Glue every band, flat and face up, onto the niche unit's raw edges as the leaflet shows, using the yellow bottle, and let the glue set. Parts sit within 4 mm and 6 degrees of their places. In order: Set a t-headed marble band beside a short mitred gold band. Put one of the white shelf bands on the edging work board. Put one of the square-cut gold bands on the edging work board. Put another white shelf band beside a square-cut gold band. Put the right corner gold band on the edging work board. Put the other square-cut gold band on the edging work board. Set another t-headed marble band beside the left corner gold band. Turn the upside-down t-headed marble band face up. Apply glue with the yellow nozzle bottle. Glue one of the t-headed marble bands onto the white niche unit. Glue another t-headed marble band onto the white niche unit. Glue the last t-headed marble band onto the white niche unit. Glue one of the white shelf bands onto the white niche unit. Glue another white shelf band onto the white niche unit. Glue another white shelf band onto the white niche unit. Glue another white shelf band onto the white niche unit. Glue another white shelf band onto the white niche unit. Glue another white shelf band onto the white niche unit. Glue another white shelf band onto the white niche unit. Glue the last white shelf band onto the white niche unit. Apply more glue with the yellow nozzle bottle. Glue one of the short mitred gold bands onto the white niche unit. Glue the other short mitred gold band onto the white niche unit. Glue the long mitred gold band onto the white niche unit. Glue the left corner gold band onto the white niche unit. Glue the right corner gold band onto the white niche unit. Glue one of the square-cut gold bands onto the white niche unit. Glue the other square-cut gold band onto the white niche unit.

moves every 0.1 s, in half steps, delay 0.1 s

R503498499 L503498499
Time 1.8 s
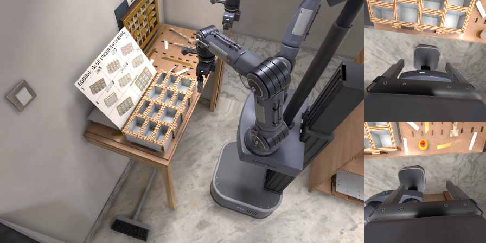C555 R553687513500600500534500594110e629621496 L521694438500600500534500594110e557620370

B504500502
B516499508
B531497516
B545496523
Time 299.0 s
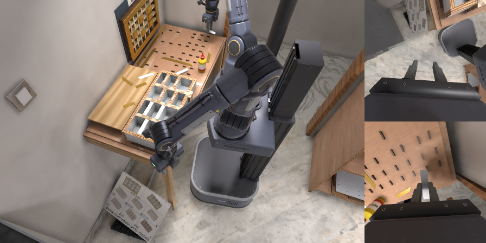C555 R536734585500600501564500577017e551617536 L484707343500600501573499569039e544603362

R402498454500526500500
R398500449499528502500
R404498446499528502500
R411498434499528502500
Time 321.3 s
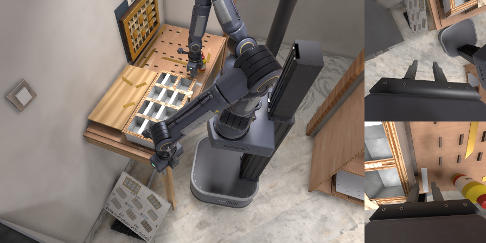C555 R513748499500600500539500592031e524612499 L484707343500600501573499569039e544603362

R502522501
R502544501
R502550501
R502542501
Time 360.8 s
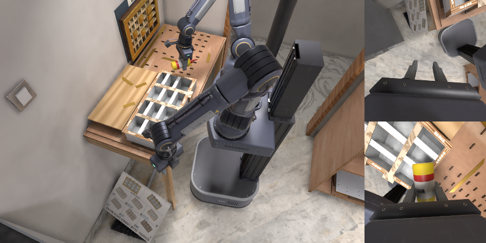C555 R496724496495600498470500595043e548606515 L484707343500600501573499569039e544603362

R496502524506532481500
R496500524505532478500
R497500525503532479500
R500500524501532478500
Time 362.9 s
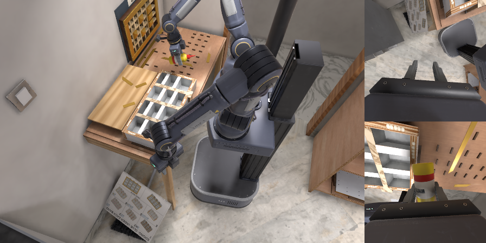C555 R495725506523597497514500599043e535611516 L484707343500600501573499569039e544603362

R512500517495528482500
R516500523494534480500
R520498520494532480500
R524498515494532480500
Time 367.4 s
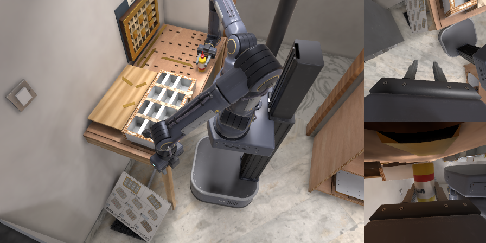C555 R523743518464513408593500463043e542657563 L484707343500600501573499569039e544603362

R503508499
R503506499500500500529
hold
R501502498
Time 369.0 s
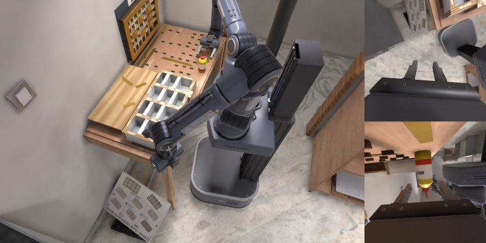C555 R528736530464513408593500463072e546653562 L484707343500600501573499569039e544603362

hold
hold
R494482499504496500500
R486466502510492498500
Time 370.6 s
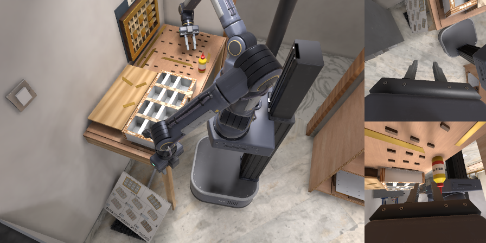C555 R509730537515561422598500519031e531634544 L484707343500600501573499569039e544603362

R463504514525470507500
R463504514526472510500
R463504514526472512500
R462502516526470512500
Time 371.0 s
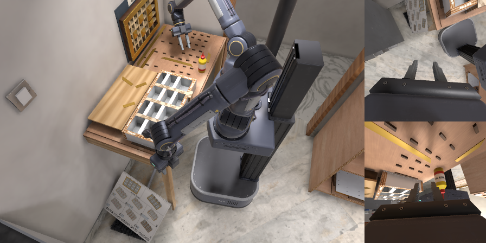C555 R501731540526575440592500539031e526631539 L484707343500600501573499569039e544603362

R460502515523470513500
R462502516522472514500
R459504517523472517500
R459504517521472516500
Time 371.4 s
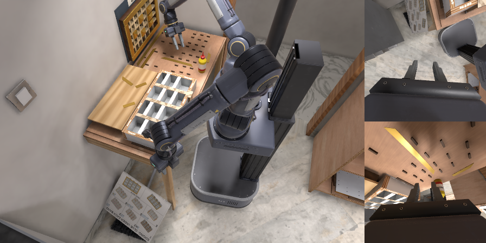C555 R492732544529587459581500558031e523629534 L484707343500600501573499569039e544603362

R458506516520470518500
R458508514520470520500
R460510515520472520500
R460514515517472521500
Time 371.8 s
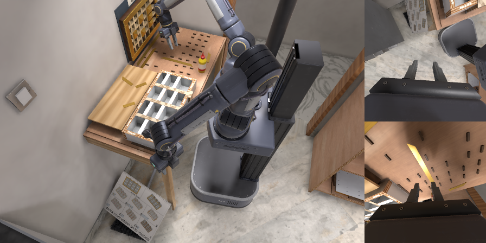C555 R483734547523595478567500574031e521628530 L484707343500600501573499569039e544603362

R463520514516472523500
R466526511516472523500
R470530508514472522500
R475536506512472523500
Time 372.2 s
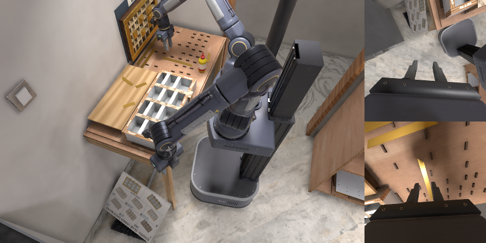C555 R475739550511599494550500586031e520627529 L484707343500600501573499569039e544603362

R484540506509478519500
R492538503506488511500
R497524501502494505500
hold
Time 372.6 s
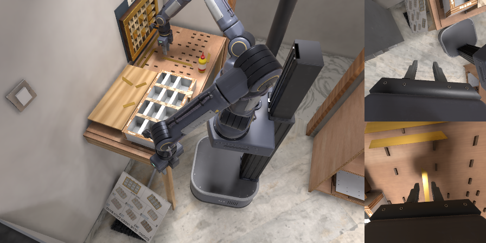C555 R472747551500600500538500592031e519629530 L484707343500600501573499569039e544603362

R502500501
hold
R503502499
R503522499
R500542500
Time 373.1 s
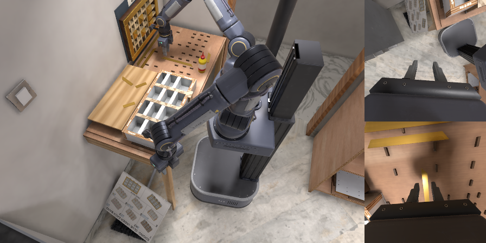C555 R471748551500600500538500593031e519630530 L484707343500600501573499569039e544603362

R500548500
R500542500
R503528499
R503516499
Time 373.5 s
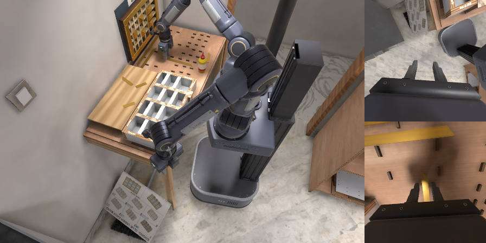C555 R471758551500600500538500593031e514636532 L484707343500600501573499569039e544603362

hold
hold
hold
R502500501500500500483
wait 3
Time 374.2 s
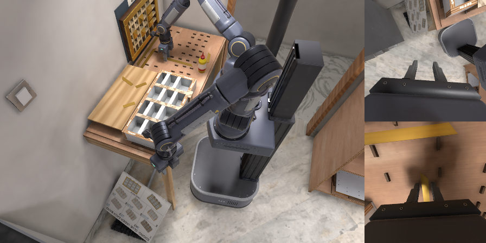C555 R471759551500600500538500593031e514637532 L484707343500600501573499569039e544603362

hold
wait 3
R501500498500500500494
hold
hold
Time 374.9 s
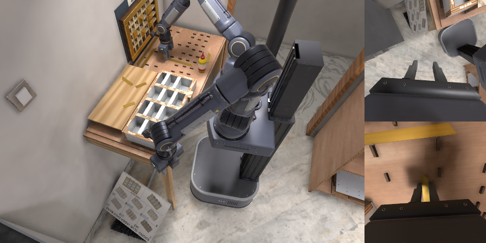C555 R471759551500600500538500593017e514637532 L484707343500600501573499569039e544603362

hold
R503480499
R503456499
R502426496
R499410488
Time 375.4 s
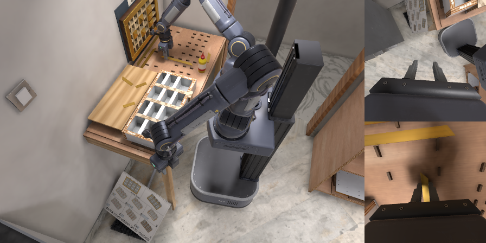C555 R471753551500600500538500593017e517632531 L484707343500600501573499569039e544603362

R491406465
R488420440
R480446414
R476472397
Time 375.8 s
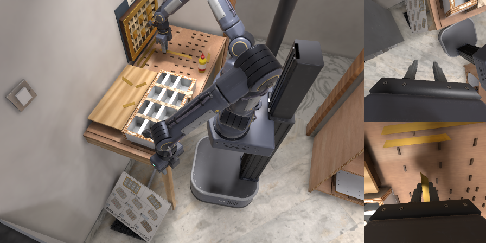C555 R469735542500600500538500593017e522621522 L484707343500600501573499569039e544603362

R474490392
R476496393
R474498392
R473500389
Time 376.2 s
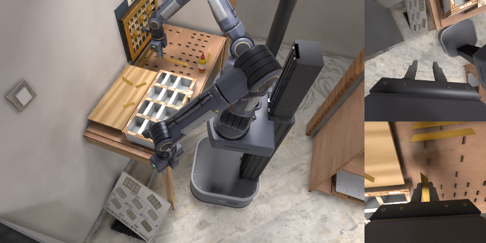C555 R463733519500600500538500593017e518619512 L484707343500600501573499569039e544603362

R474500392
R475500394
R475498390
R475498390
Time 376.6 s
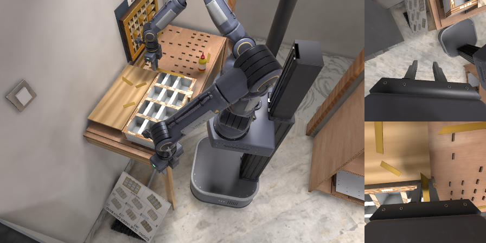C555 R457733497500600500538500593017e513620500 L484707343500600501573499569039e544603362

R473498389
R474500392
R474500392499498502500
R473498394
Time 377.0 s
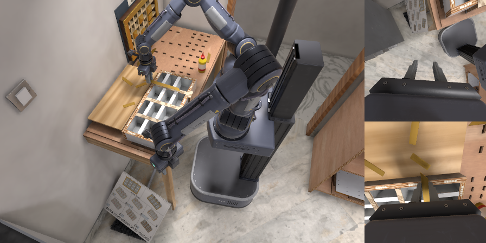C555 R451733473500600500538500593017e507623487 L484707343500600501573499569039e544603362

R474498392
R475498390
R476500393
R473498394
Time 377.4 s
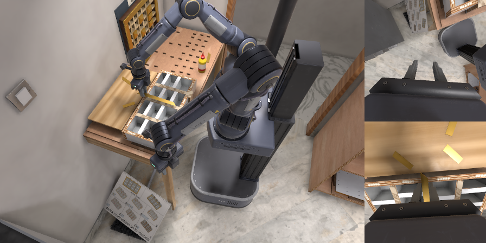C555 R446733453500600500537500593017e504627477 L484707342500600501573499569039e544603362

R473498394
R474498392
R475500394
R475500394
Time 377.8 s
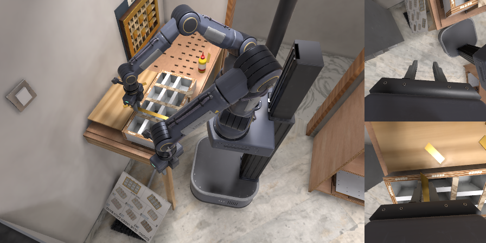C555 R439733427500600500537500593017e500640459 L484707342500600501573499569039e544602362

R476506402
R478512407
R484520433
R491526456
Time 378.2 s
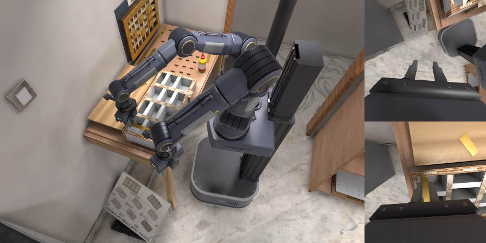C555 R435735409500600501537499593017e498652449 L484707342500600501573499569039e544602362

R496518480
hold
hold
hold
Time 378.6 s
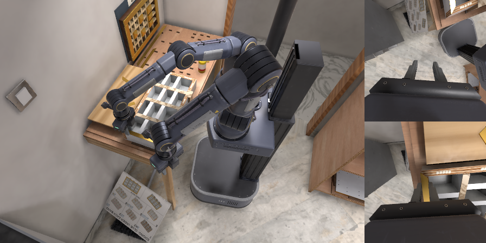C555 R433739403500600500537500593017e497661445 L484707343500600501573499569039e544602362

hold
hold
R503498503
R502496505
hold
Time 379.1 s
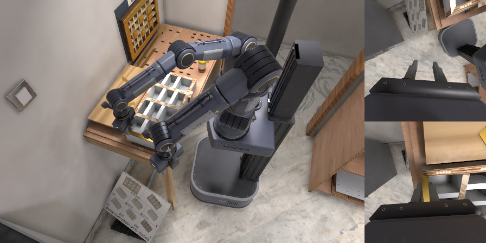C555 R433739403500600500537500593017e497661445 L484707342500600501573499569039e544602362

hold
hold
R504508500
R504516500
R504516500
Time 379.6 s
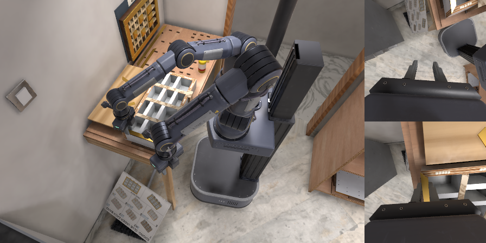C555 R433739403500600500537500593017e497660445 L484707343500600501573499569039e544602362

R502510501500500500514
hold
hold
hold
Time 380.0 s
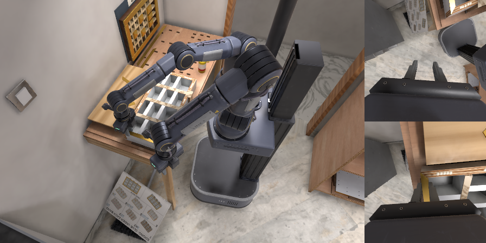C555 R433741403500600500537500593017e496662445 L484707343500600501573499569039e544602362

hold
hold
hold
hold
R502476514501500503469
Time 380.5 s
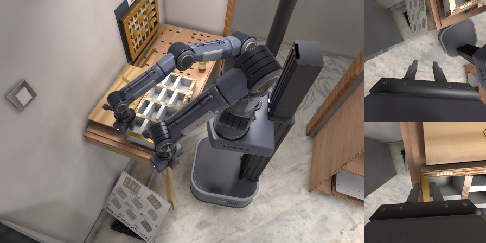C555 R433742403500600500537500593031e496662445 L484707343500600501573499569039e544602362

R504456530501498503500
R503454561501496507500
R505468590504494511500
R506480608505492513500
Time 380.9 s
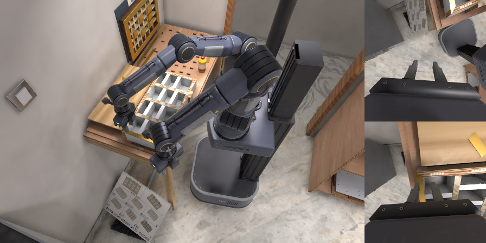C555 R433736409497600501536500593024e498652449 L484707342500600501573499569039e544602362

R507490611505492513500
R506498613505492513500
R504498612505492513500
R504498612504492515500
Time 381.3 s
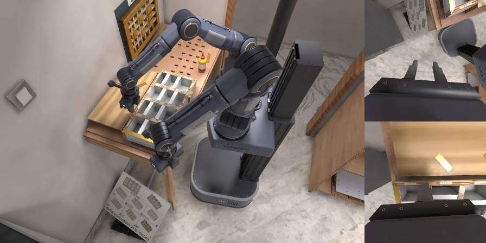C555 R434733432487599504530500595000e502635461 L484707343500600501573499569039e544603362

R506498613504494515500
R508498613504492515500
R505496610505492513500
R505496610505492513500
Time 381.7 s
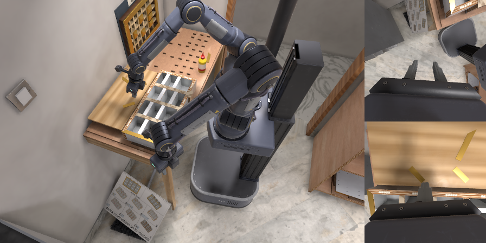C555 R435733458475597506524500597000e507625476 L484707343500600501573499569039e544603362

R505498610504494515500
R505498614502494514500
R505498610502492514500
R505496614502492514500
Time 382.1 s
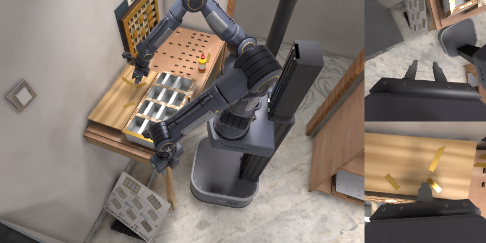C555 R436733478466594507519500598000e509621485 L484707342500600501573499569039e544603362

R507496611502492514500
R505496614502492514500
R504498612502492514500
R504498612502494516500
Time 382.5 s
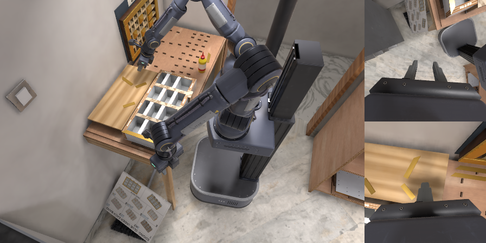C555 R437732502456590506513500599000e513620500 L484707343500600501573499569039e544603362

R504498607502494516500
R505512605502492516500
R506530599502492514500
R504556579502492514500
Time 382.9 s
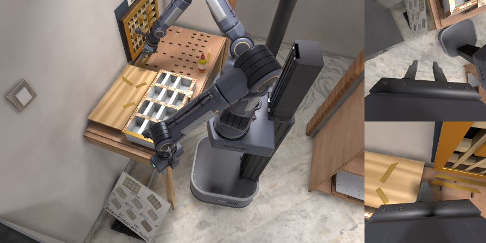C555 R437733525446584504508500600000e518623520 L484707343500600501573499569039e544603362

R503572552501494513500
R504570526500496509500
R502554510500498504500
R502530501
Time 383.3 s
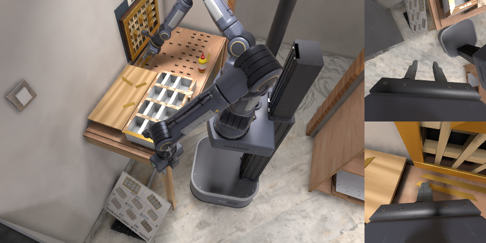C555 R438747537439579502503500600000e517635534 L484707343500600501573499569039e544603362

hold
hold
hold
hold
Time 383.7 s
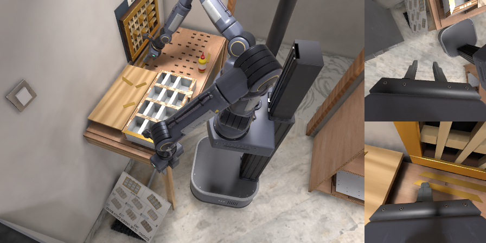C555 R438751537439579502503500600000e515637534 L484707343500600501573499569039e544603362

hold
hold
R501500498
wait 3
R485514500
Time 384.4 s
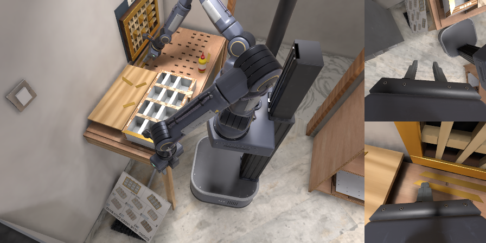C555 R438751537439579502503500600000e515638534 L484707343500600501573499569039e544603362

R470530499
R476532500
R493522501
R502510501
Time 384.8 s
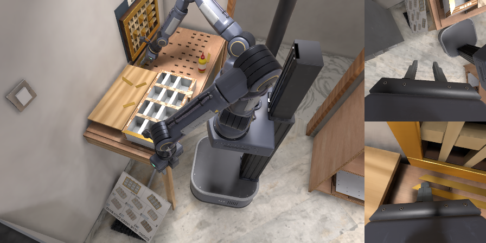C555 R433757537439579502503500600000e510643534 L484707343500600501573499569039e544603362

R504502502
R508500512
R512500527
R516502538
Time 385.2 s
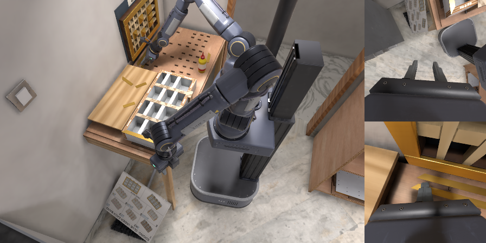C555 R434757540438579502503500600000e512644537 L484707343500600501573499569039e544603362

R517500541
R519502541
R518502539500498500500
R518504528500492500500
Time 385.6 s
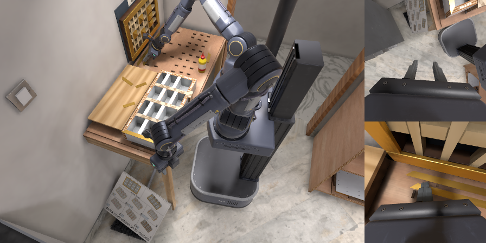C555 R437757547438579502503500600000e517646543 L484707343500600501573499569039e544603362

R521502516500486500500
R524502504501478498500
R524502495501472498500
R524502491500470500500
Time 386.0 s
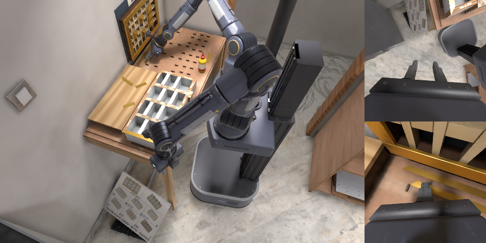C555 R441757549439579495490499600000e528652554 L484707343500600501573499569039e544603362

R525502489498470499500e571572552
R522500490498470499500e562570541
R521498492500470500500e550560529
R522498490500470500500e543552522
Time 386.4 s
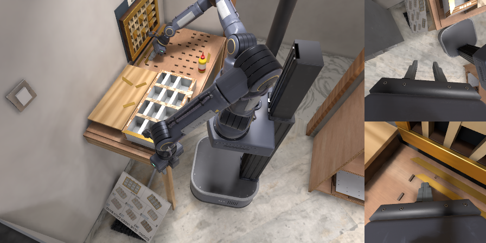C555 R446757548442579480467500594000e545668566 L484707343500600501573499569039e544603362

R523498488500472500500e536550516
R525498489500472500500e530538511
R527498488500470500500e523534508
R529498485500470500500
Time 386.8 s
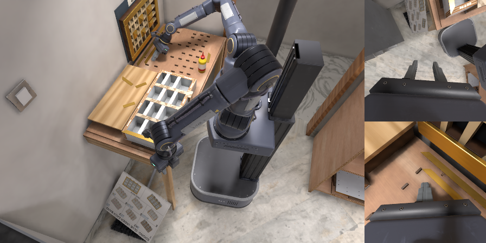C555 R450757546447579469450500587000e551675569 L484707343500600501573499569039e544603362

R529498485499472502500
R531500481500476500500
R531498475500478500500
R531498470500482500500
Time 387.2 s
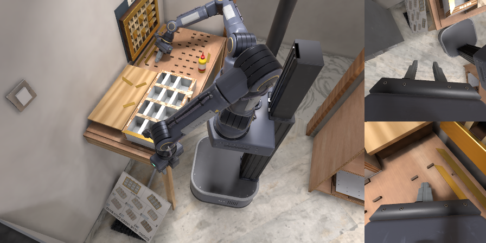C555 R456757542454579460434500575000e555680570 L484707343500600501573499569039e544602362

R532498468500484500500
R528498467500488500500
R526500466500492500500
R526500468500496500500
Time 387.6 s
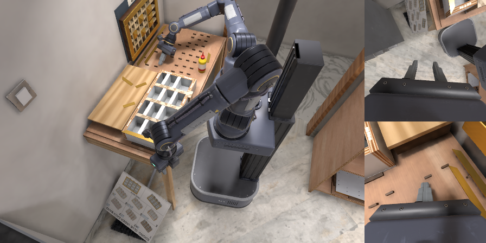C555 R462757535458579455427500568000e558680570 L484707343500600501573499569039e544602362

R524498471500496500500
R515498482
R505496494
R501488498
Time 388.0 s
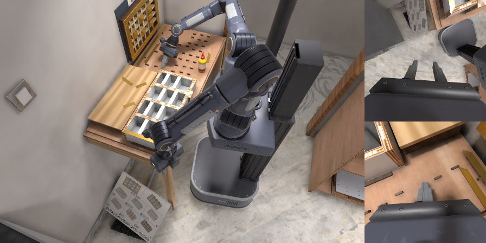C555 R465757531459579454425500566000e560678570 L484707343500600501573499569039e544602362

R503474499
R511462509
R520458520
R517472516
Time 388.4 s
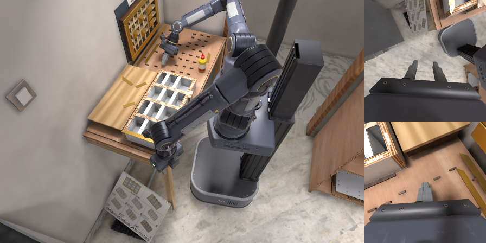C555 R467752532459579454425500566000e561675570 L484707343500600501573499569039e544602362

hold
R500498500
R501498498
R498498499500502500500e500504500
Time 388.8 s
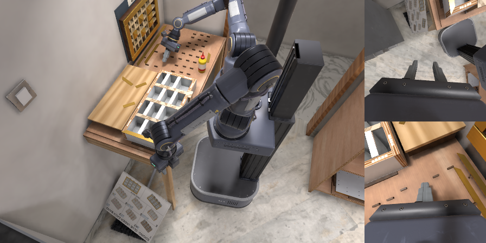C555 R468749534459579454425500566000e564673570 L484707343500600501573499569039e544602362

R484496506500516500500e492498499
R466496513500530500500
R458494516500536500500
R455496517500538500500
